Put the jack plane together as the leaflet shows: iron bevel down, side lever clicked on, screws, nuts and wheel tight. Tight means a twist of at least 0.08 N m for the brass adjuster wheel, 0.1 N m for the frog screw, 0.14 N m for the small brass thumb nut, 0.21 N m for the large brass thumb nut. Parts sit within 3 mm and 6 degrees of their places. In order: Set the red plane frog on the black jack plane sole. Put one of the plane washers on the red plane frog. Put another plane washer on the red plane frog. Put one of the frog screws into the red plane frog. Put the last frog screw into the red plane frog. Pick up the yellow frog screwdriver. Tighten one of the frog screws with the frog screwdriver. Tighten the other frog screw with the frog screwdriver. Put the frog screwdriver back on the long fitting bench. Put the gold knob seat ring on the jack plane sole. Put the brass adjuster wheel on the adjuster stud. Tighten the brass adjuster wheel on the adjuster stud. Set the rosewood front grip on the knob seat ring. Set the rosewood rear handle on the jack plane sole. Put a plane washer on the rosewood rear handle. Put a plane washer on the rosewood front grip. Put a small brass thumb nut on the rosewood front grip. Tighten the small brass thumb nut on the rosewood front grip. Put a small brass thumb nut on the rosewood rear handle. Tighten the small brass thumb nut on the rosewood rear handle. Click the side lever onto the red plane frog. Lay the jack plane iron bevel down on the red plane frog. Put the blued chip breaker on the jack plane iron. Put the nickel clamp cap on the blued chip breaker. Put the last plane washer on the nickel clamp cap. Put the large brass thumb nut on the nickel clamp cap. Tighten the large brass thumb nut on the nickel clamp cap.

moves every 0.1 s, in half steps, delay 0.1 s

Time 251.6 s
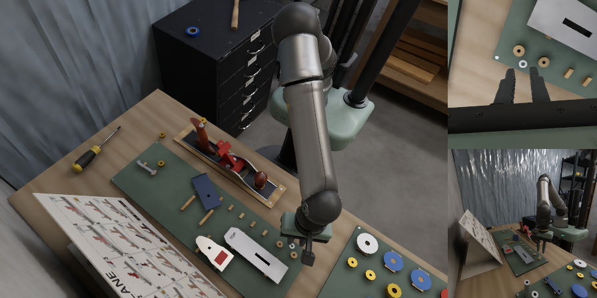C554 R555692314500600500401500515020e541585390

R498536500
R498536498
R498526500
R500518500
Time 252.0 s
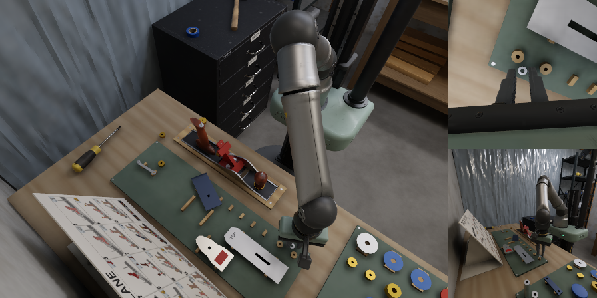C554 R554698314500600500401500515017e541588388

R500514500
hold
R500502500
R500500500500500500497
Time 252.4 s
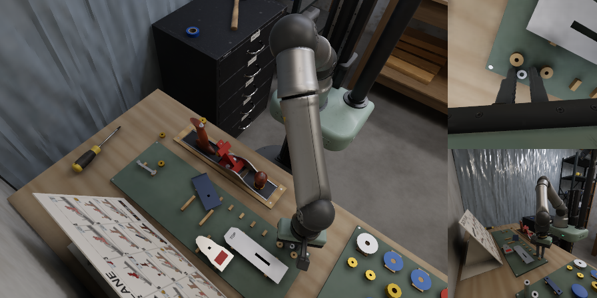C554 R554701314500600500401500515017e541589387

R500500500500500500496
hold
R500500500500500500497
hold
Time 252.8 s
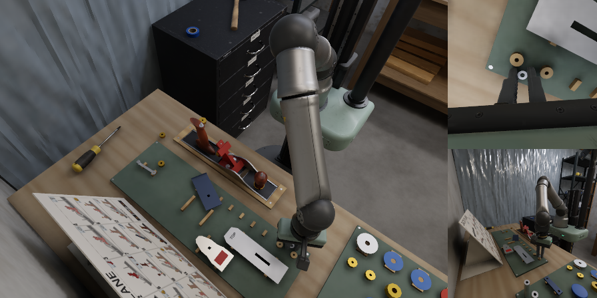C554 R554701314500600500401500515013e541589386

R502500500500500500496
R500500500500500500509
R500500500
hold
hold
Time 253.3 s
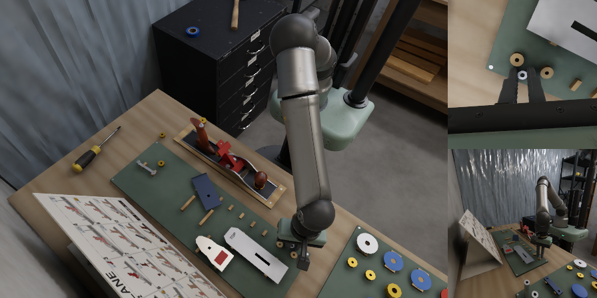C554 R554701314500600500401500515013e541589386

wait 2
R500478500500500500506
R499454504
R491438523500506500500
R482436543502514500500e500454555
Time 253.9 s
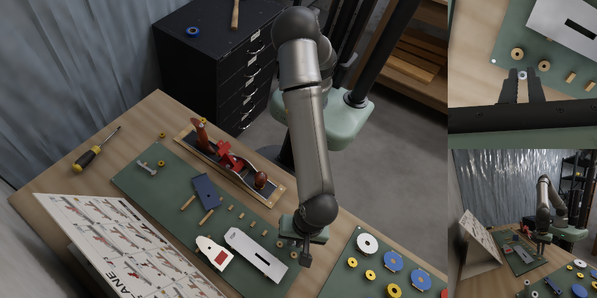C554 R554694315500600499401500515013e541587389

R472446565502522500500
R467462579500526500500
R465468585500526500500
R465468587500526500500
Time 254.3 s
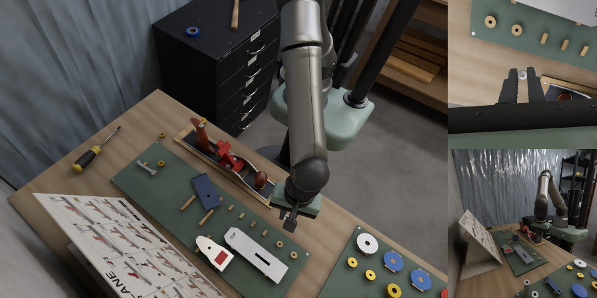C554 R547683330499600499405500532012e543575403

R465468587502528498500
R465468587502528498500
R463470584500528500500
R466474583500526500500
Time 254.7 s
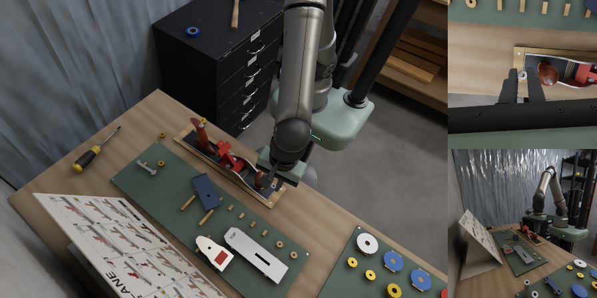C554 R540676349500600499414500552012e549565420

R474504562502520500500
R484534535502510500500
R493536515500504500500
R499522506
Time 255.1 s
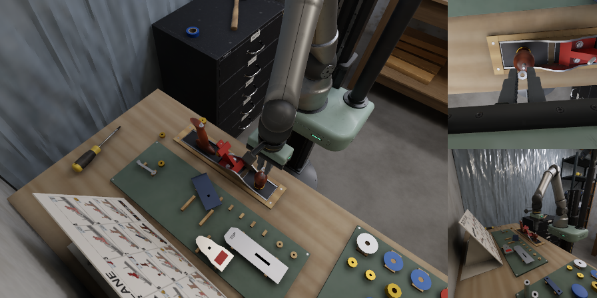C554 R535678361500600500421500562012e554561428

R500510500
hold
hold
hold
R500504500503500497500
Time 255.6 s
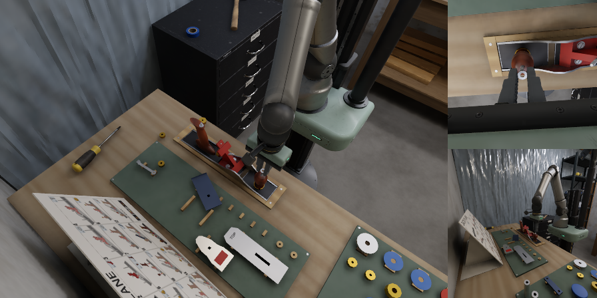C554 R535680361500600499422500562012e553561427

R500510500507500495500
R498512498
R500512498502500498500e479510491
R500514500
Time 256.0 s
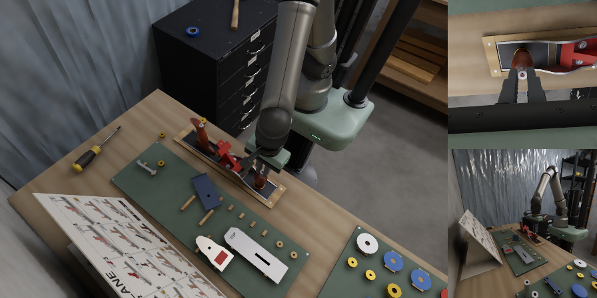C554 R535682361502600503422500562012e550563425

R498514500500500498500
R500514500
R500512500
R500508500
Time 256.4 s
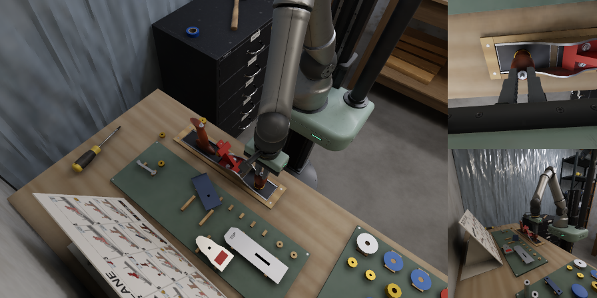C554 R535685361503600503422500562012e547564424

hold
hold
hold
R502500500500500500514
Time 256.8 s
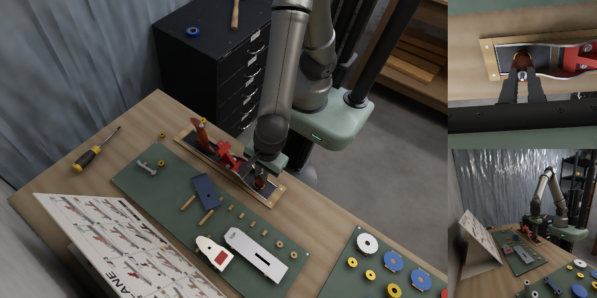C554 R535686361503600503422500562012e546565423

R500500500500500500507
R500500500500500500497
hold
R500500500500500500496
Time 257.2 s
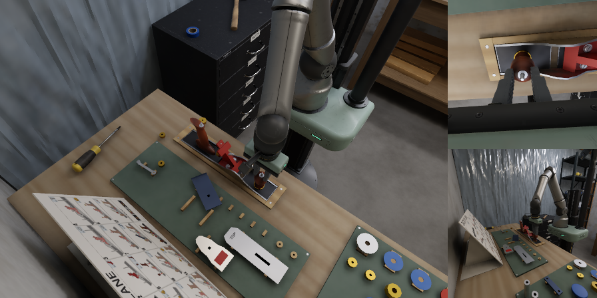C554 R535686361503600503422500562024e546565423

hold
hold
hold
hold
R500476500
